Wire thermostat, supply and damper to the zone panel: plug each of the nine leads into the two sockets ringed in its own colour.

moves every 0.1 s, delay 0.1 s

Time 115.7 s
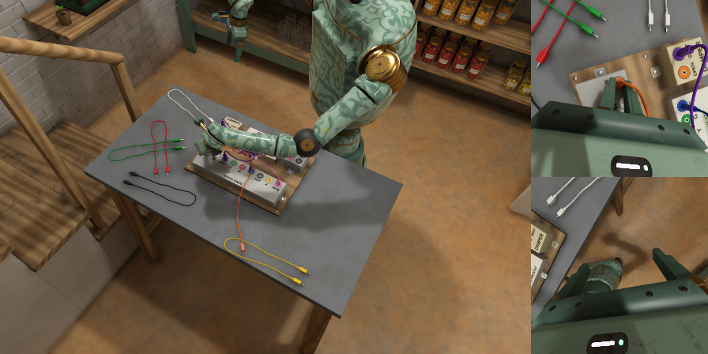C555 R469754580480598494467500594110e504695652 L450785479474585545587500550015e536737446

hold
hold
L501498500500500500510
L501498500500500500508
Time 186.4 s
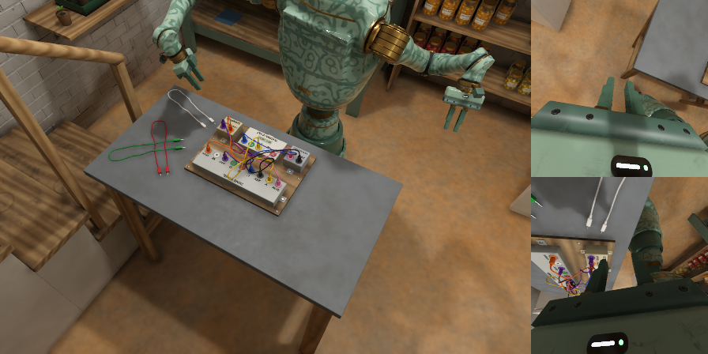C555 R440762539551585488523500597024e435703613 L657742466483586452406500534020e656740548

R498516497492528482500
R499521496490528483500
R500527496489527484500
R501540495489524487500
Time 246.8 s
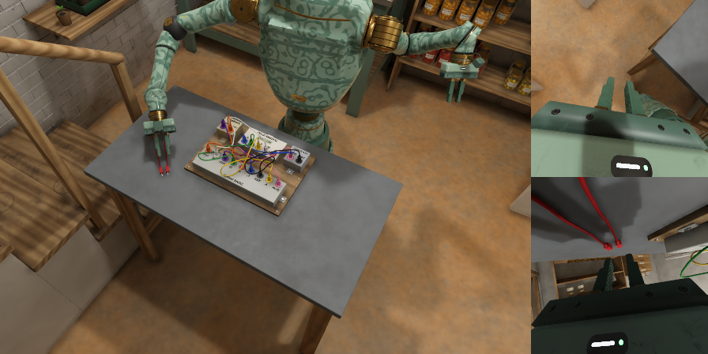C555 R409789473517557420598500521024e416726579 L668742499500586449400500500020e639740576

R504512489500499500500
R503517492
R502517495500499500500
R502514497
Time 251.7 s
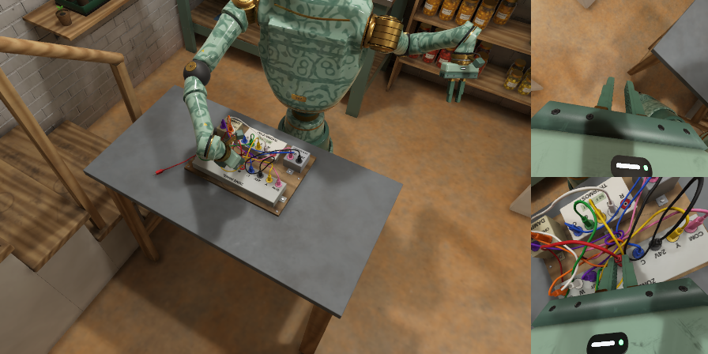C555 R482779461540582540570500429011e445721508 L668742499500586449400500500020e639740576

R501510499
R501510500
R500507500
R500506500
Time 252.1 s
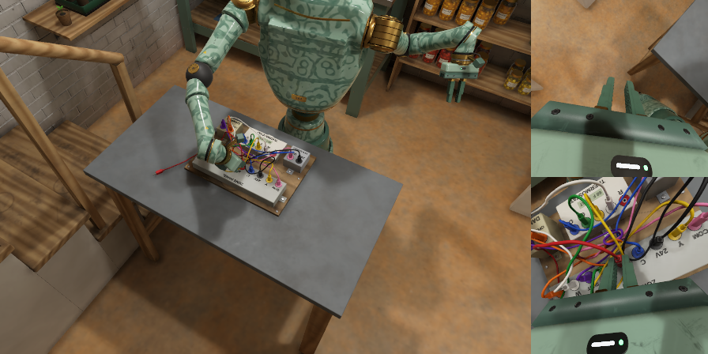C555 R482783461541582541570501429011e447722507 L668742499500586449400500500020e639740576

R500508500
R500514500500500501500
R500519500
R500515500
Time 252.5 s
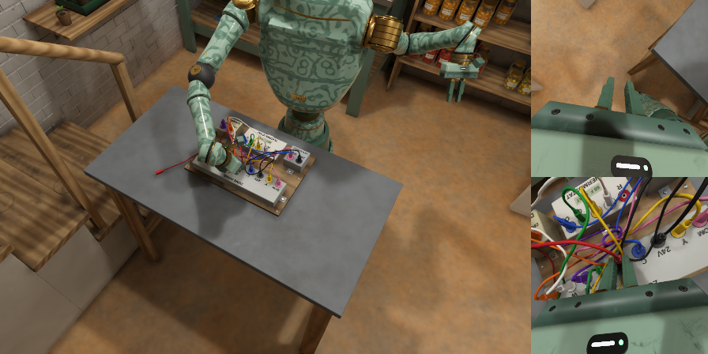C555 R482786460540581542570501429011e449723506 L668742500500586449400500500020e639740576

hold
R500504500
R500499500
R500498500
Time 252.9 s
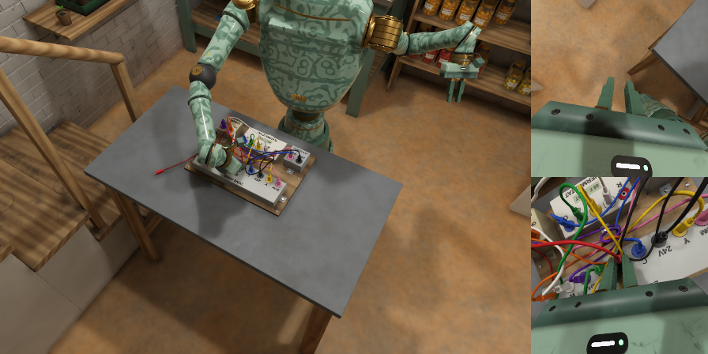C555 R482787461540581541570501429011e449724506 L668742499500586449400500500020e639740576

hold
hold
R500498500
R500498500500500500510
R500498500500500500509
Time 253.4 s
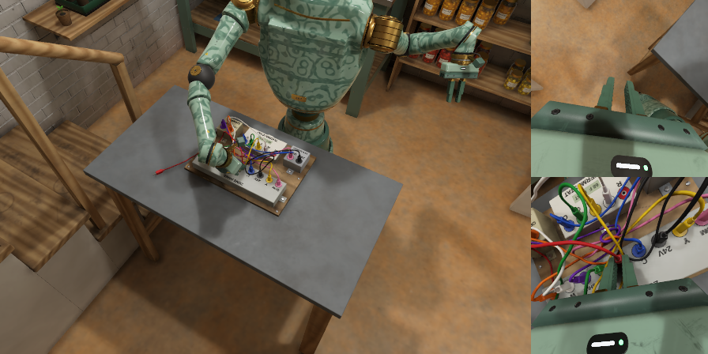C555 R482787461540582541570501429011e448724507 L668742499500586449400500500020e639740576

hold
hold
R499498500
R496487497
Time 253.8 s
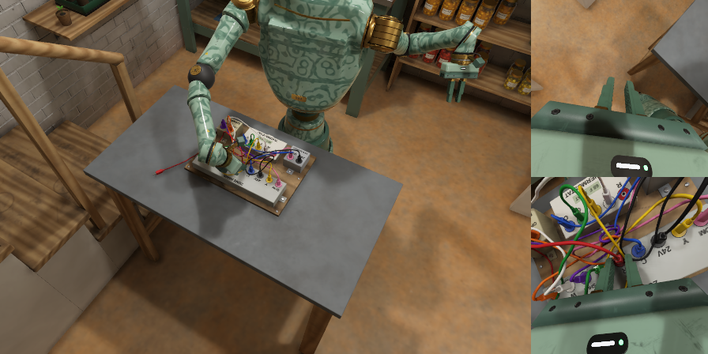C555 R482786460540582541570501429020e448723507 L668742499500586449400500500020e639740576

R491474493499500501500
R481460489495503505500
R470452489490506511503
R459457494484510518503e461480525
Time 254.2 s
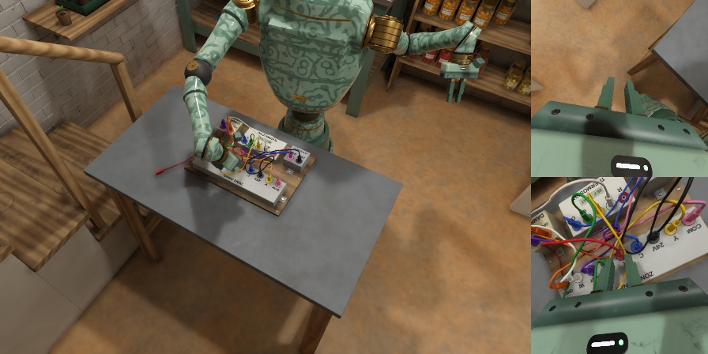C555 R478776457538584538569501428020e445718507 L668742499500586449400500500020e639740576

R451469500482512523500e460487533
R446481506482513526500
R443489509483513527500
R442495510484513528500
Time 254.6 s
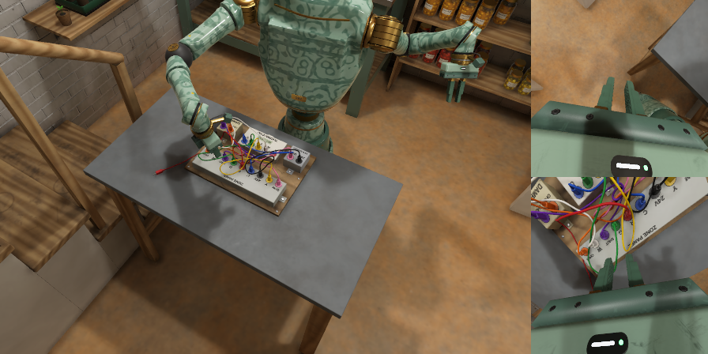C555 R455762457508599506554501416023e425709523 L668742499500586449400500500020e639740576

R441499511485513529504e479487529
R442504512487513530500e483481524
R444509512489513530500e489482516
R452517510491512528500e496486504
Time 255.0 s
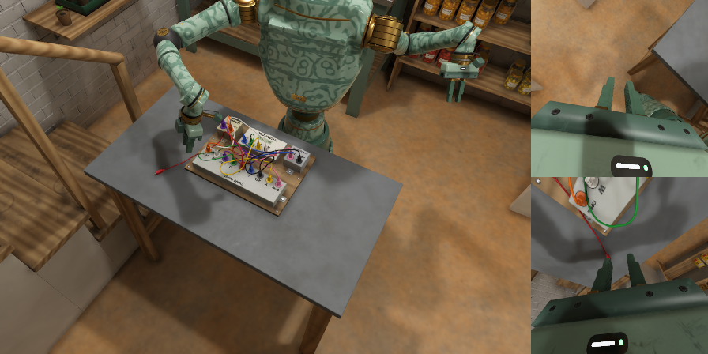C555 R431762461466593487536500407027e417703533 L668742499500586449400500500020e639740576

R461524507492511526500e504480488
R467534505494510523500e513480473
R473546503496508519503e521494464
R482550501498505513500e522509468
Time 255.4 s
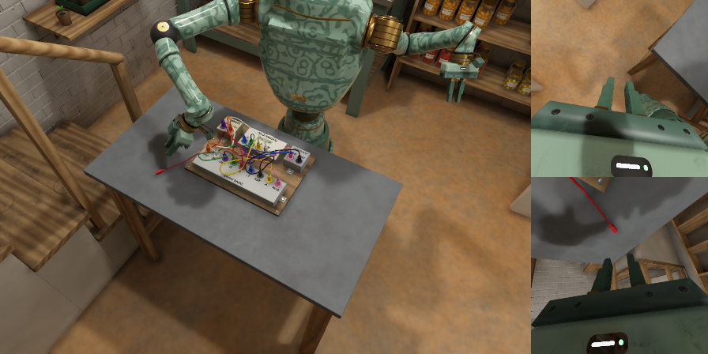C555 R416772463437576485523500403027e419697528 L668742499500586449400500500020e639740576

R491540500499502506500e517516478
R497524500
R500511501
hold
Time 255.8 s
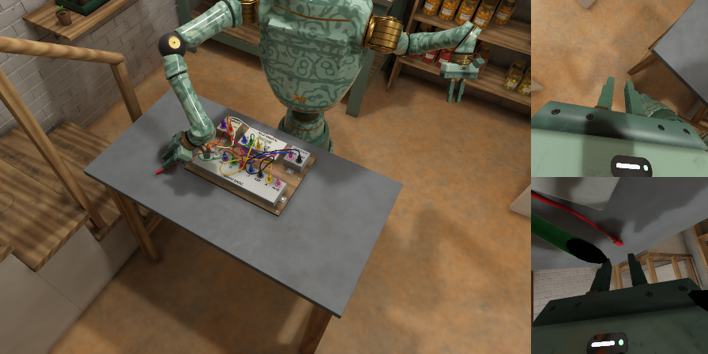C555 R411789464428567486519500402030e426703519 L668742499500586449400500500020e639740576

hold
hold
R493502499
R485505497
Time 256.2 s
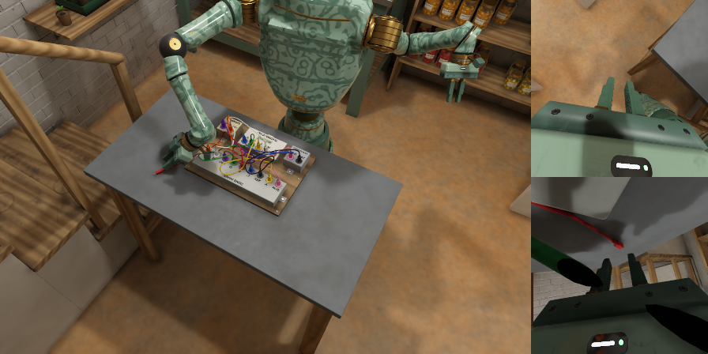C555 R410790464428568486519500402030e426703519 L668742499500586449400500500020e639740576

R483513497
R487519497
R492520498500499500500
R496516499
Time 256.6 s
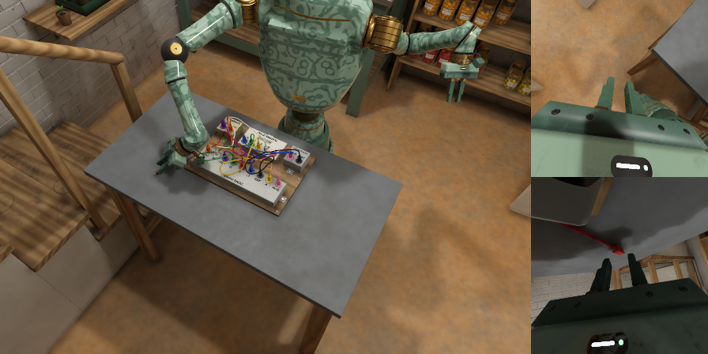C555 R404797462428568486519501402030e427709520 L668742499500586449400500500020e639740576

R499510500
R500505500499500500470
R500502500
R500502500
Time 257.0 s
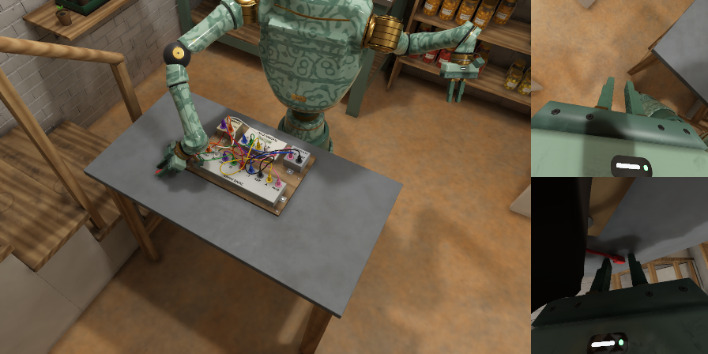C555 R404799463428567485520500402011e428711520 L668742500500586449400500500020e639740576

hold
hold
hold
R500488499
R501472500500499499500
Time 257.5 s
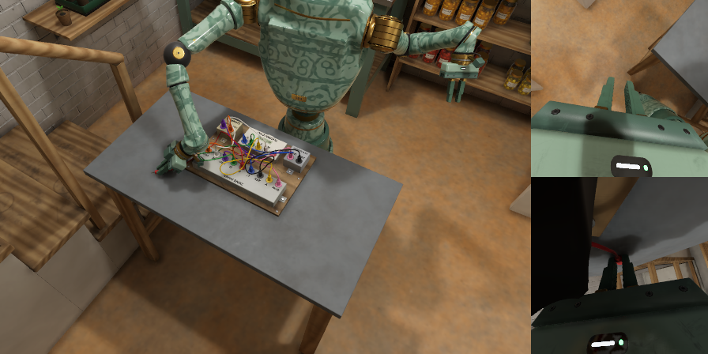C555 R404799462428567486520500402011e428711519 L668742499500586449400500500020e639740576

R503452501501498497500
R510442503502496493500e482455518
R524441504504493485500e482454524
R538448506507489479500e484461528
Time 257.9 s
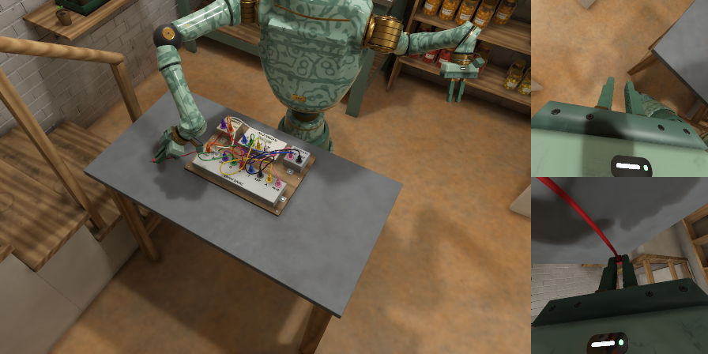C555 R409776463437576483526500403011e420693527 L668742499500586449400500500020e639740576

R553459507509486475500e489470524
R563470508510486474500
R569479508511486475500
R573485509512486476500
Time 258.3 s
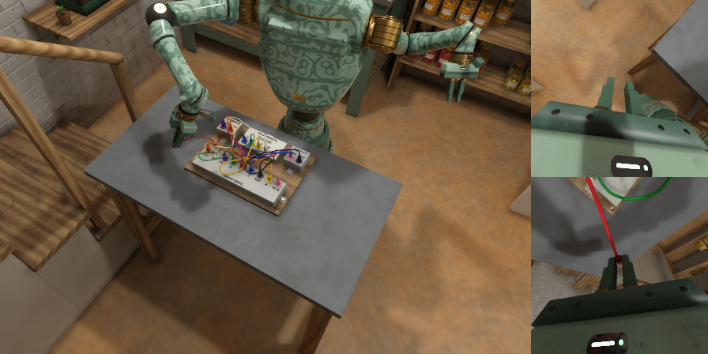C555 R430763466466593484542500409011e417685533 L668742499500586449400500500020e639740576

R574489509513486477500
R575492510514486477500
R575495510515486478500
R575497509516487479500
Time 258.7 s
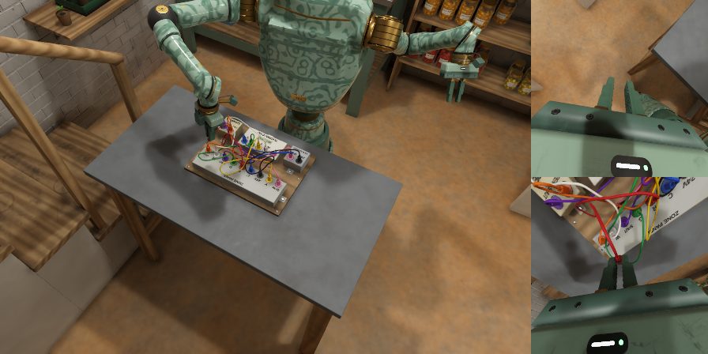C555 R460758470498600499560500420011e420684529 L668742499500586449400500500020e639740576

R574500509517487480500
R573504509519486480500
R572510509521485480500
R567518509522485480500
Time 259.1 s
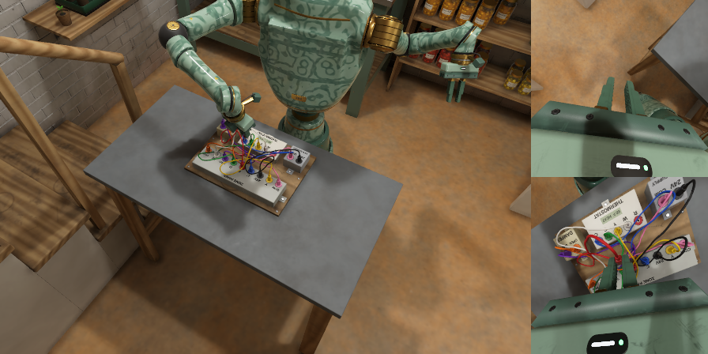C555 R494760475525591532577501436011e434692510 L668742499500586449400500500020e639740576

R553533507521486483500
R537546505518488486500
R519544503511493492500
R507533501
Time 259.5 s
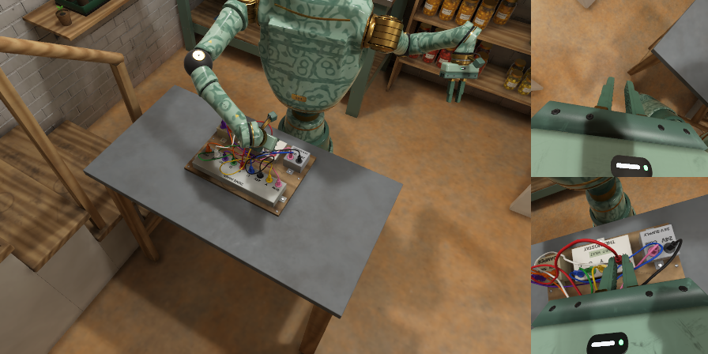C555 R510773477533575558586500449011e449704501 L668742499500586449400500500020e639740576

R501517501
R500506501
R500501500
hold
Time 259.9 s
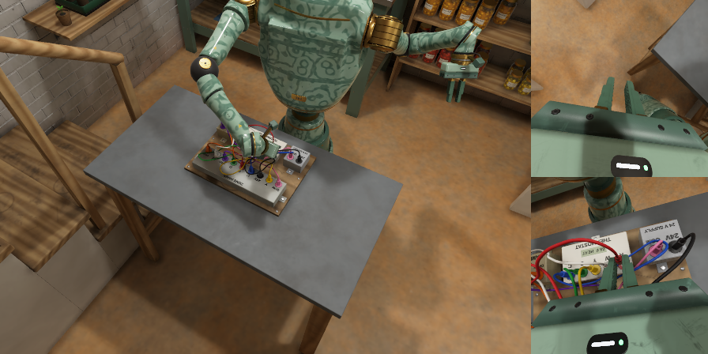C555 R511780477533574558587500450011e453710500 L668742499500586449400500500020e639740576

R500500500
R501505500
R501510500
R501509501
R500506500
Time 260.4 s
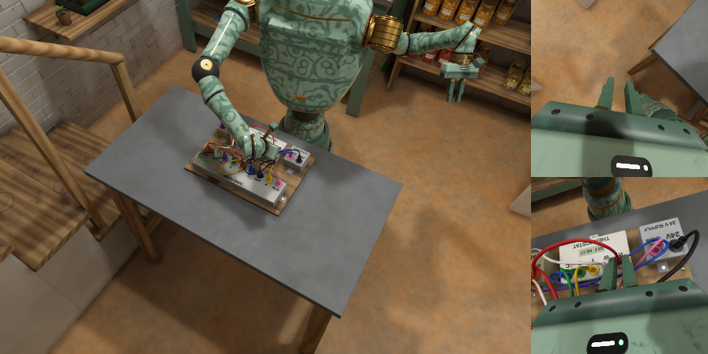C555 R511782477534574559587500450011e454712499 L668742499500586449400500500020e639740576

R500506500
R500508500
R500513501
R500518500
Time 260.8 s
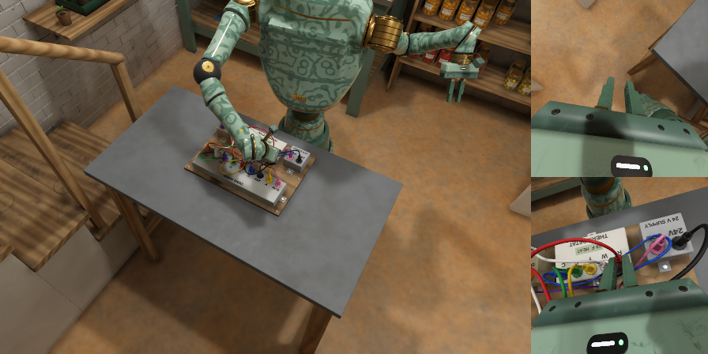C555 R511785477534574559587500450011e456713499 L668742499500586449400500500020e639740576

R500515500
hold
R500506501
R500501501
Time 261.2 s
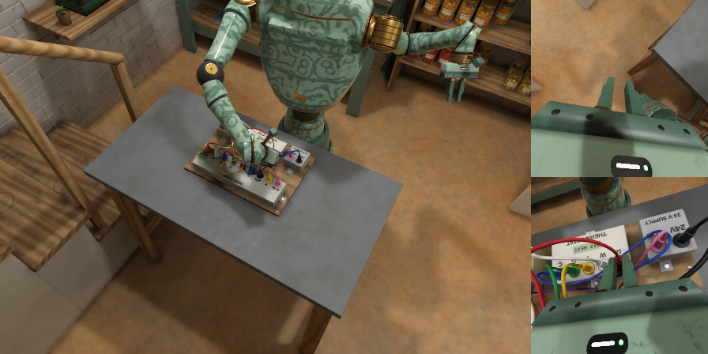C555 R511787477534572560586501450011e458715499 L668742500500586449400500500020e639740576

R500500501
hold
hold
hold
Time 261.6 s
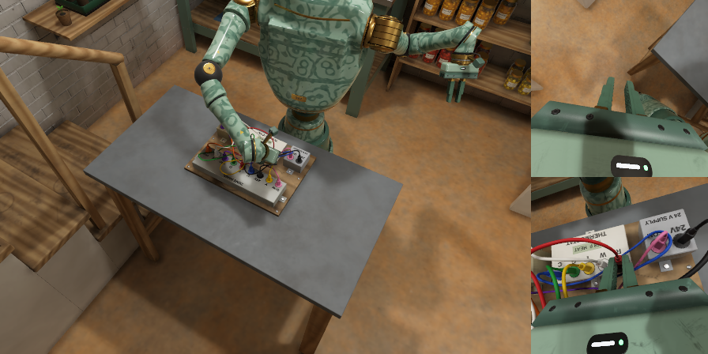C555 R511787477534574559587500450011e456714499 L668742499500586449400500500020e639740576

R500505501
R500510501
R500513501
R500517501
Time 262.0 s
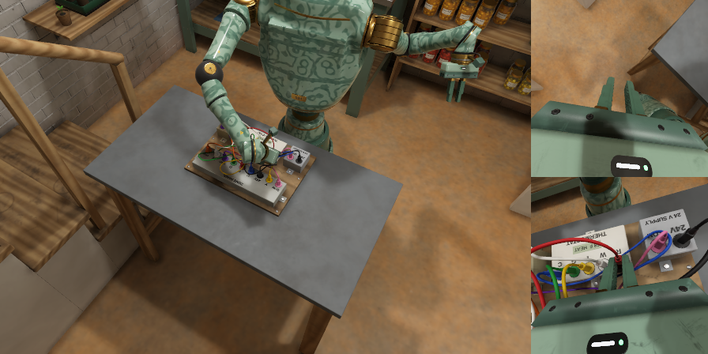C555 R511787477534573559587500450011e457715499 L668742500500586449400500500020e639740576

R500517501
R500513501
R500504500
R500497500
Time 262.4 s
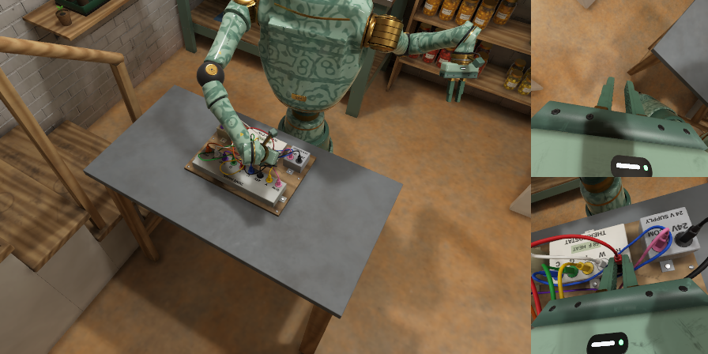C555 R511788477534573560587500450011e457716499 L668742500500586449400500500020e639740576

R500495500
hold
R500495500
hold
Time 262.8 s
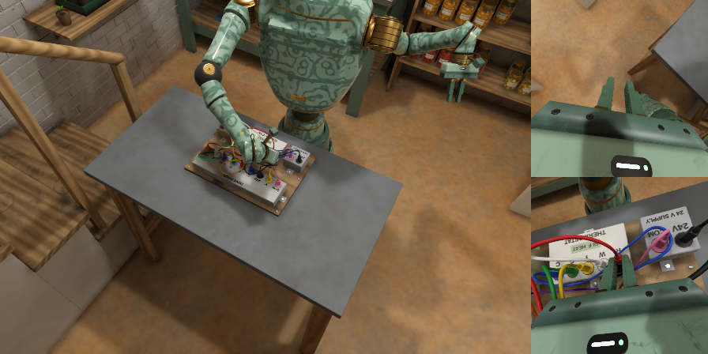C555 R511788478533574558587500450011e456715500 L668742499500586449400500500020e639740576

R500496500501500500510
R500498500500500500509
R499500500
R497497497
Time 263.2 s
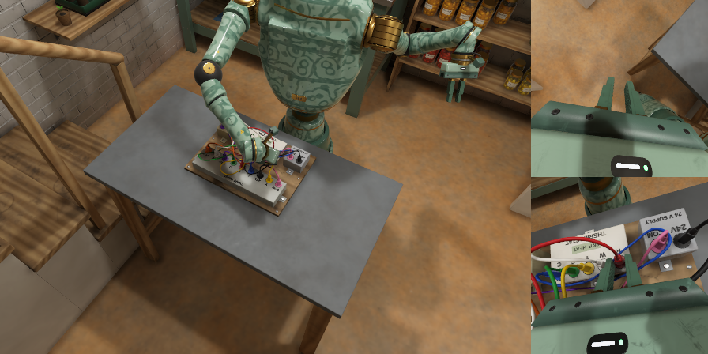C555 R511787478533575558587500450020e456714500 L668742499500586449400500500020e639740576

R494490492
R494486490
R494485491
R494485491
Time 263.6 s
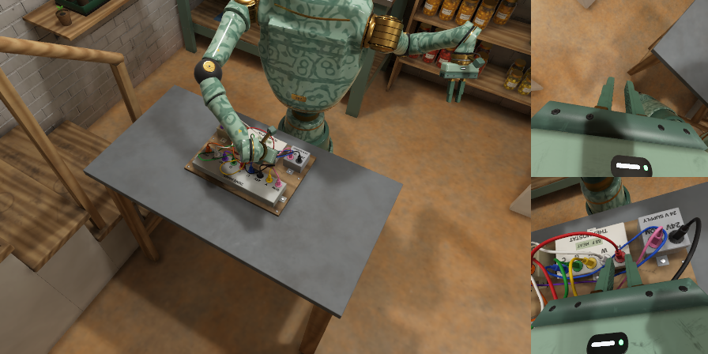C555 R509782474533574558587500450020e456711498 L668742499500586449400500500020e639740576

R494484490
R495479492
R495470494
R490458494498500501500
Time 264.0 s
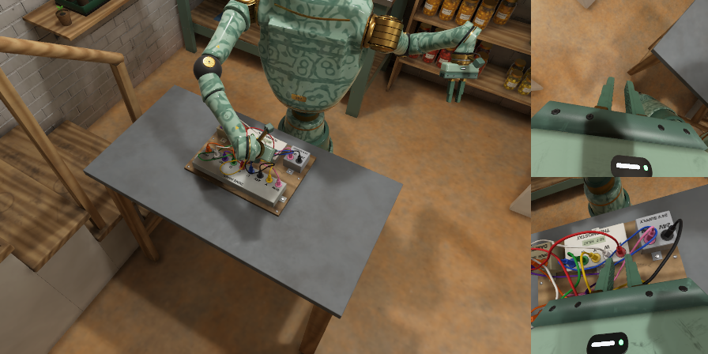C555 R506773470533574558587500450020e456705497 L668742499500586449400500500020e639740576

R485451493496500503500
R489466496496500502500
hold
hold
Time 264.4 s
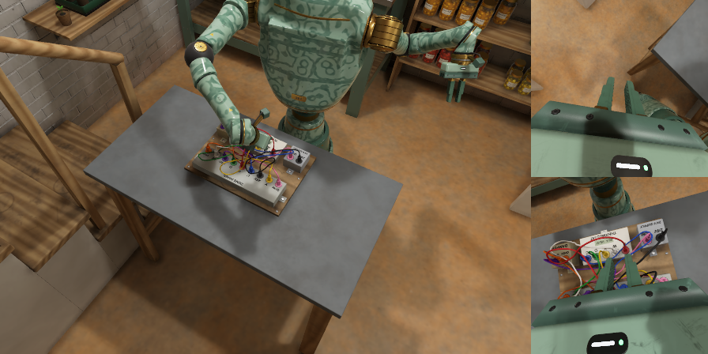C555 R502759468531578554586500450020e451696499 L668742499500586449400500500020e639740576

R500501500
R500502501
R503509502498500502500
R506519504495500503500
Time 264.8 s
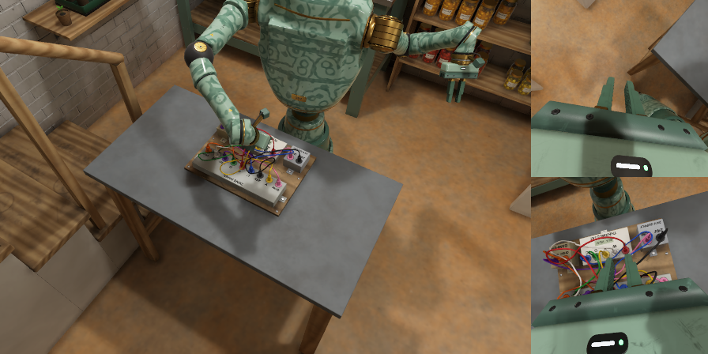C555 R502760468531578554586500450020e451696499 L668742499500586449400500500020e639740576

R511530508493500504500
R514536511492500505500
R512531511493500504500
R507521508495500502500
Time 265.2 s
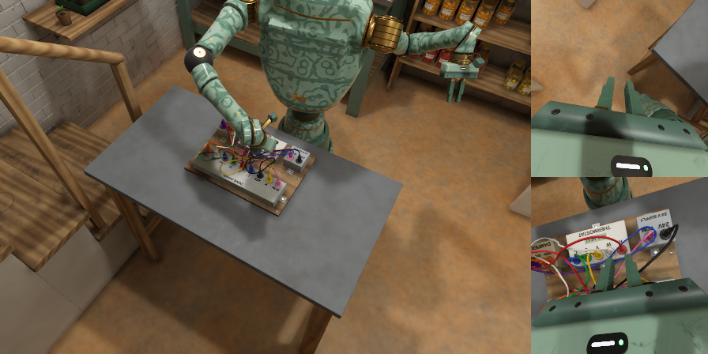C555 R507773472526585546587500450020e450701500 L668742499500586449400500500020e639740576

R503510504498500501500
hold
hold
hold
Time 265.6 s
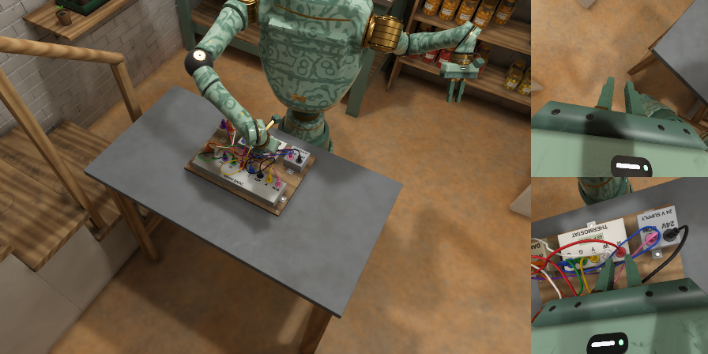C555 R508777473525586544587500450020e450704500 L668742499500586449400500500020e639740576

hold
R502507504
R504514507
R505517509
R505516509
